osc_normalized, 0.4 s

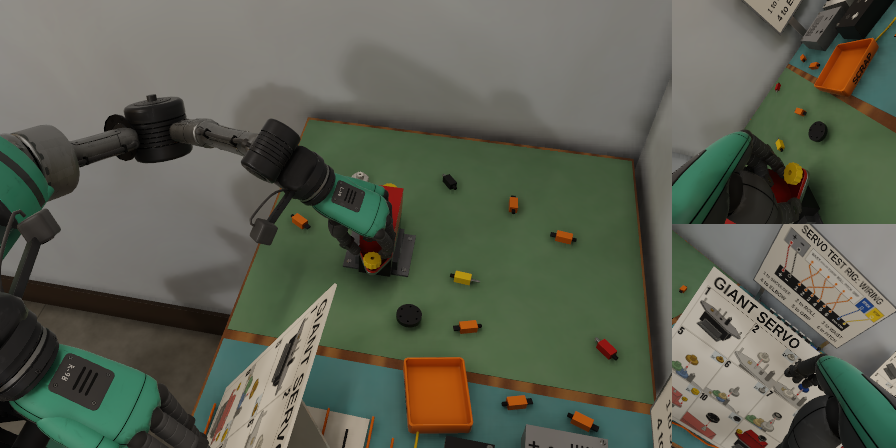R 486 -104 1053, 0 0 -100, 100 0 0, 96, tips 15 -12 123, 21 106 124, 4 106 125, -13 107 122, -28 104 102. L 611 324 867, 11 25 -96, -99 11 -8, 13, tips 15 -27 124, 15 -68 125, 6 -43 74, -10 -40 66, -21 -39 60. Base. Camera 726 -358 1645, -16 67 -72, 98 22 -1

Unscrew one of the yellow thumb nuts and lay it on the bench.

[0.000, 0.000, 0.000, 0.000, 0.000, 0.000, -1.00, 0.000, 0.000, 0.000, 0.000, 0.000, 0.000, 0.000, 0.000, 0.000, 0.000, 0.000, 0.000, 0.000, 0.000, 0.000, 0.104, -0.061, 0.021, 0.000, 0.000, 0.000, 0.97, -0.008, -0.003, -0.001, 0.002, -0.018, 0.008, 0.000, 0.000, 0.000, 0.000, 0.000, 0.000, 0.000, 0.000, 0.000, -0.002, -0.001, 0.000]
